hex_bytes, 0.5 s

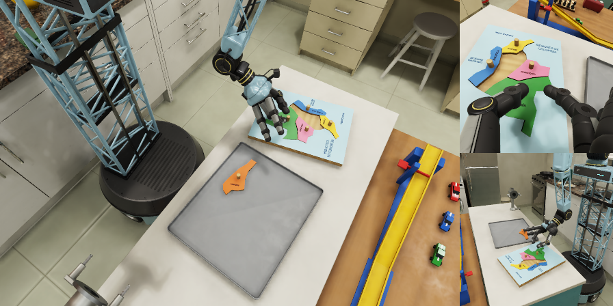R 194 808 678, 72 62 -32, -30 -15 -94, 25, tips 0 -26 176, 30 125 157, 0 23 178, -30 123 159. Camera 1698, 0 85 53, 100 0 0

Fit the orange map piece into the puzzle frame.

66FD866AC67F7A993DD5980080080080080080080080080080080C7F3
